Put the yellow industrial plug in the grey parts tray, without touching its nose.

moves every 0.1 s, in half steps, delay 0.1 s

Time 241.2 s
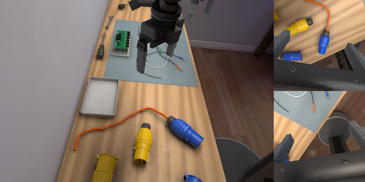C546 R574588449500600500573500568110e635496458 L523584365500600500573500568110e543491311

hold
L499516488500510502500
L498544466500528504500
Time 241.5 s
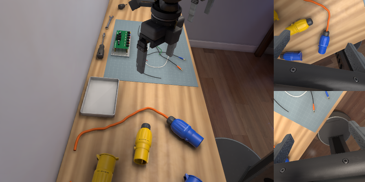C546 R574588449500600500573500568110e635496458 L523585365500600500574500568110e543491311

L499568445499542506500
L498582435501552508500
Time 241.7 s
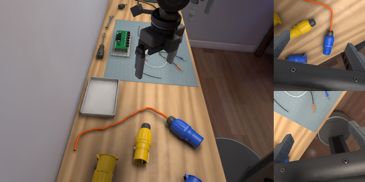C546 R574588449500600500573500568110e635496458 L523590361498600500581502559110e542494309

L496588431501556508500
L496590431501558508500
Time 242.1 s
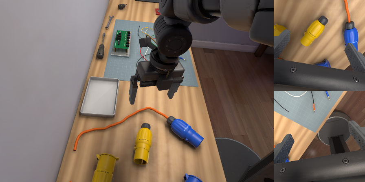C546 R574588449500600500573500568110e635496458 L522608347493600502597506524110e542508296

L497578439499550510500e523576440
L499576445499548508500e521536460
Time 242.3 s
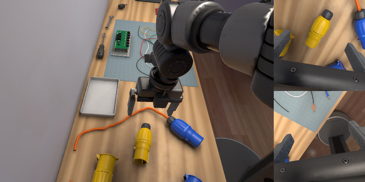C546 R574588449500600500573500568110e635496458 L521616341491600504599509505110e544518288

L497558455499536506500e515502480
R502500502 L501530476500520504500
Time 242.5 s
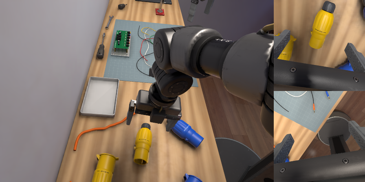C546 R574588448500600500573500568110e635496458 L521624335489599505599511489110e546523284

hold
hold
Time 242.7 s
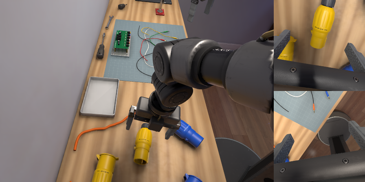C546 R574588449500600500573500568110e635496458 L521626334488599506598512484110e547522283

hold
L503520512500500500468
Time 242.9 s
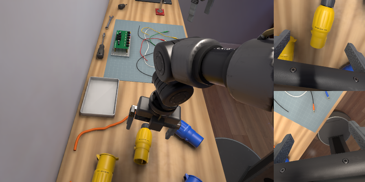C546 R574588449500600500573500568110e635496458 L521626334488599506598512484110e547522283

L503544525
L503562527
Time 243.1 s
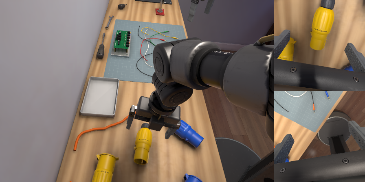C546 R574588449500600500573500568110e635496458 L521628335488599506598512484110e547524283

L499566524
L498564518
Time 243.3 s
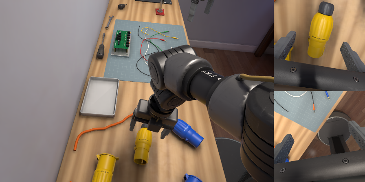C546 R574588449500600500573500568110e635496458 L521635338489599506598512484083e547539281

L499558512
L497552506
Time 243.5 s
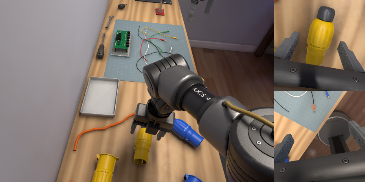C546 R574588449500600500573500568110e635496458 L521641339489599506598512484078e549552282

L495546505
L496538503
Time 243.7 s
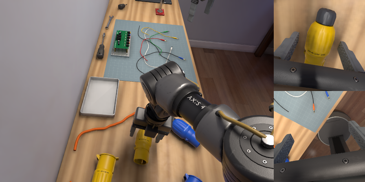C546 R574588449500600500573500568110e635496458 L521646340489599506598512484078e550558283

L496528502
L500516500500500500500
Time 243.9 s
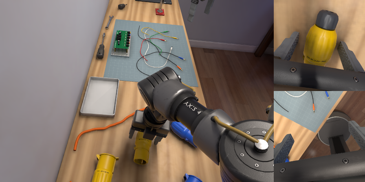C546 R574588449500600500573500568110e635496458 L520650340489599506598512484078e550562283

hold
L502500500
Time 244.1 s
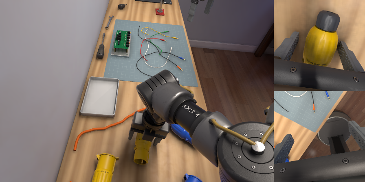C546 R574588449500600500573500568110e635496458 L520652340489599506598512484078e551564284

hold
hold
L500500500500500500460
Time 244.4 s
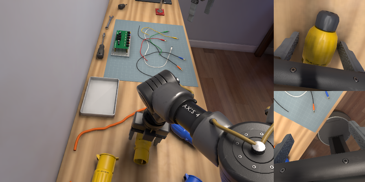C546 R574588449500600500573500568110e635496458 L520651340489599505598512484078e551564284

L500498500500500500460
L500498500500500500460
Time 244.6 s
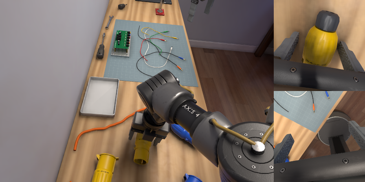C546 R574588449500600500573500568110e635496458 L520652340489599505598512484074e551564284

L500498502500500500460
L500500502500500500460
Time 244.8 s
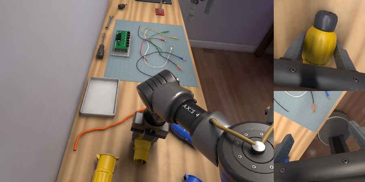C546 R574588449500600500573500568110e635496458 L520651340489599506598512484055e551564284

L502500500500500500490
L502488498500500500490
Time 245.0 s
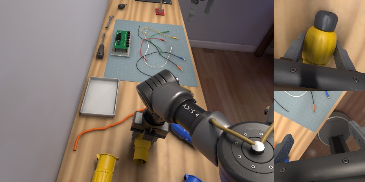C546 R574588449500600500573500568110e635496458 L520651340489599506598512484055e551564284

L500466500500500500490
L498442504e484450498
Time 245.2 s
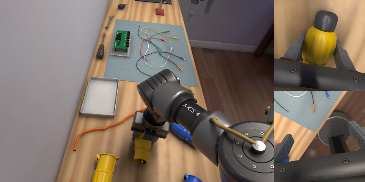C546 R574588449500600500573500568110e635496458 L520650340489599506598512484055e551563284

L495424509e477436503
L488426519500498500500e478458513
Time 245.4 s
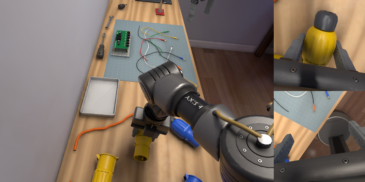C546 R574588449500600500573500568110e635496458 L520644341488599505598512484055e549559283

L476444529e483504526
L469458539500496500500e479522538
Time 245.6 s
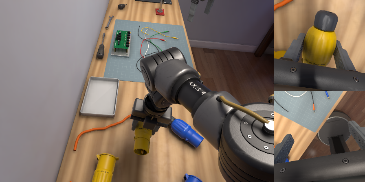C546 R574588449500600500573500568110e635496458 L518636343488599506598512485055e547553284

L464472546e470510549
L460482552500496500500e463496558
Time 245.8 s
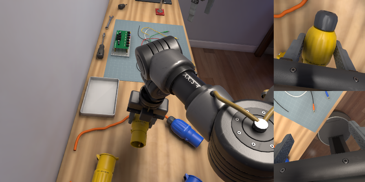C546 R574588449500600500573500568110e635496458 L515633347488599505598512486055e545556288

L457492557500496500500e462494562
L452496563500496500500e464498568
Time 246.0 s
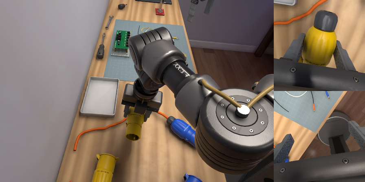C546 R574588449500600500573500568110e635496458 L511632352489599505599511487055e542556293

L443496574500496502500e462500582
L436496583500496502500e463500592
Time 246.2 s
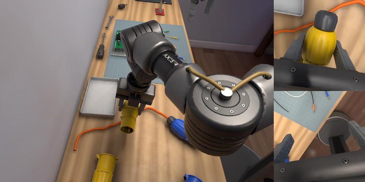C546 R574588449500600500573500568110e635496458 L506632359489599505599511488055e538555300

L433498589500494502500e463494602
L433500589500494502500e467486607
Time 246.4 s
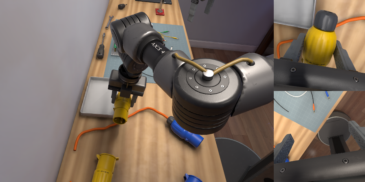C546 R574588449500600500573500568110e635496458 L499632367489599505599511490055e534555309

L433498589500494502500e473478610
L435502587500494502500e478472616
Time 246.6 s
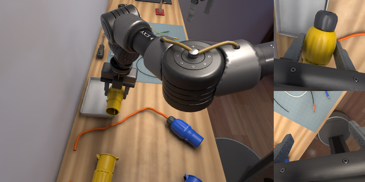C546 R574588449500600500573500568110e635496458 L492632376489599504599511492055e531554320

L438510583e488482619
L445522572500496502500
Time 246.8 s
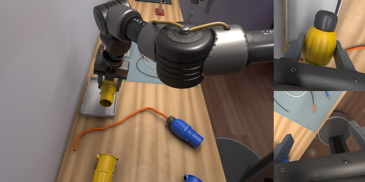C546 R574588449500600500573500568110e635496458 L486632384489599504599511494055e528552332

L462540552
L478546530500498502500
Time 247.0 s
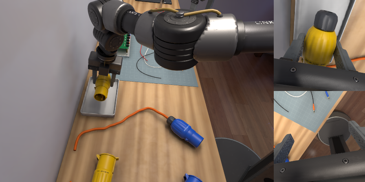C546 R574588449500600500573500568110e635496458 L480635391489599503599511495055e528551344

L493530511
hold
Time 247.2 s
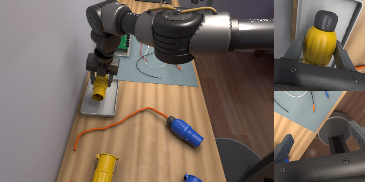C546 R574588449500600500573500568110e635496458 L478639394488599503599512496055e529553351

hold
L502500500
